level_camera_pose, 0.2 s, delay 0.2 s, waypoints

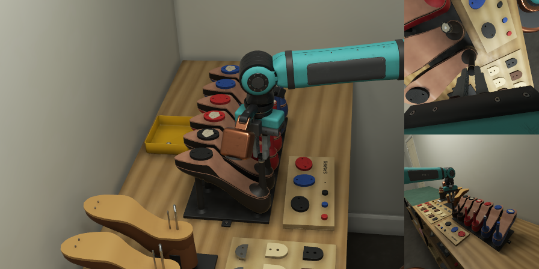R 65 966 1365, 0 100 0, 90 0 -44, 14. Base. Camera 1174, -5 55 83, 100 8 0
R516741591500600500590500456014 B500500500

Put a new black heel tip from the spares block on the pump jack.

R516742591500600500589500455000 B501500500
